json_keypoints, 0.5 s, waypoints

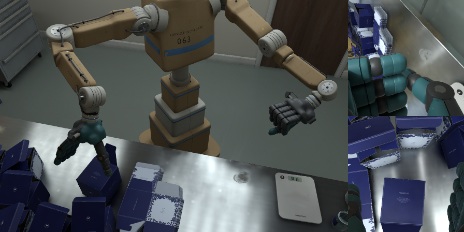R 436 -699 240, 25 -38 -89, -79 -61 4, 156, tips 0 -97 180, 43 93 183, 14 93 183, -14 93 183, -43 93 183. L 677 54 212, -14 -79 -59, 13 58 -81, 0, tips 0 0 181, 43 -9 145, 14 -9 145, -14 -9 145, -43 -9 145. Camera 1139 -732 1125, -60 36 -72, 52 85 0
{"right": {"points": [406.3, -653.6, 347.3, 505.7, -645.4, 236.6, 366.1, -753.0, 243.9], "thumb": [0.0, -96.6, 180.4], "index": [42.7, 93.4, 183.3], "middle": [14.2, 93.4, 183.3], "ring": [-14.2, 93.4, 183.3], "little": [-42.7, 93.4, 183.3]}, "left": {"points": [694.3, 149.0, 283.1, 678.6, 59.5, 204.1, 675.9, 48.0, 220.2], "thumb": [0.0, -0.3, 180.6], "index": [42.7, -9.3, 145.1], "middle": [14.2, -9.3, 145.1], "ring": [-14.2, -9.3, 145.1], "little": [-42.7, -9.3, 145.1]}}

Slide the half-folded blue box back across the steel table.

{"done": true}
